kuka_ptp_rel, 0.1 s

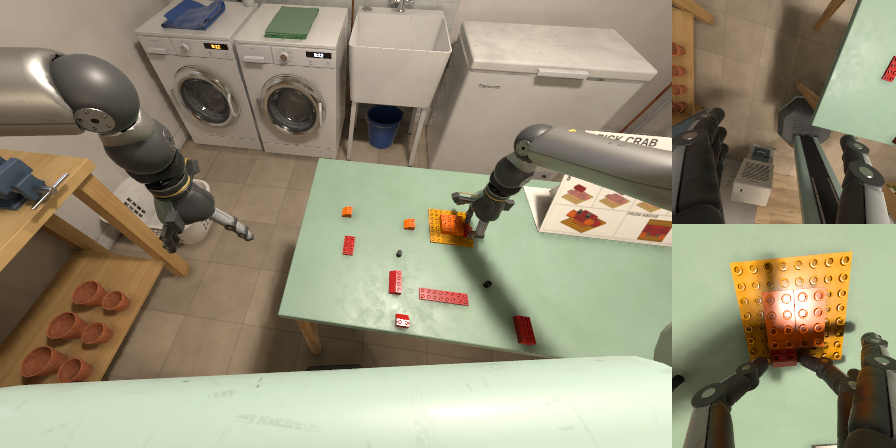R joints 81 54 -105 77 -66 0 124, 548 -425 859, 1 1 -100, 98 -19 1, 35, tips 0 -27 144, 23 89 140, 0 26 146, -23 82 143. L joints 123 50 -122 129 -72 12 -105, 421 242 1060, 0 0 -100, 0 -100 0, 126, tips 0 76 145, 23 -74 147, 0 -74 147, -23 -74 147. Torso joints 813. Base. Camera 127 -4 1527, 56 -2 -83, -4 -100 0

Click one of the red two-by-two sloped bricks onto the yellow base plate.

R: PTP_REL {A1 0.46, A2 0.28, A3 0.20, A4 0.29, A5 -0.61, A6 0.07, A7 -0.02}
R: GRIP(29.0)
